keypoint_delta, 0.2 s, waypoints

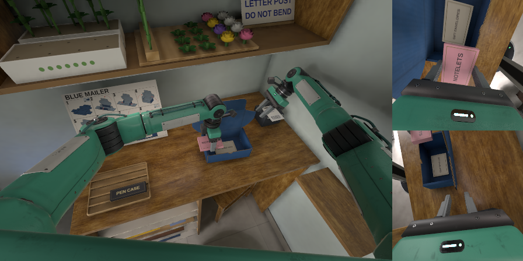R 314 582 615, -53 84 -10, -19 0 98, 33. L 63 625 468, 0 100 -1, 20 -1 -98, 73. Base. Camera 743, 0 76 65, 100 0 0

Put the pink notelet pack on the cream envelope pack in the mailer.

R500500500501500500501500500 L547508521499500504503500496 B500500500
